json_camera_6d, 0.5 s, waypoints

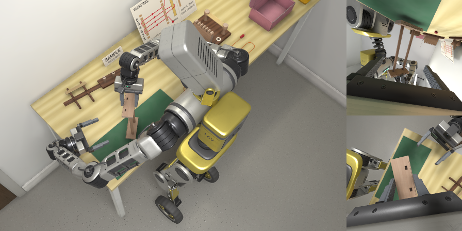R -184 -52 1472, -8 73 68, -99 -10 -2, 46. L -318 70 1555, 88 -39 27, -46 -80 38, 110. Base. Camera 1557, 6 -46 -89
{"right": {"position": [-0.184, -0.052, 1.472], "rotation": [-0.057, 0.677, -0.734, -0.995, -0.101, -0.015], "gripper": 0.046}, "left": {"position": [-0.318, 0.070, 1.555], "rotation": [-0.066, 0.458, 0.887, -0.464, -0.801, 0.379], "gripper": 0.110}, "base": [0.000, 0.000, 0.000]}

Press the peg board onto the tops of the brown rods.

{"right": {"position": [-0.164, -0.058, 1.486], "rotation": [0.416, 0.616, -0.670, -0.906, 0.348, -0.242], "gripper": 0.035}, "left": {"position": [-0.318, 0.070, 1.555], "rotation": [-0.066, 0.458, 0.887, -0.464, -0.801, 0.379], "gripper": 0.110}, "base": [0.000, 0.000, 0.000]}
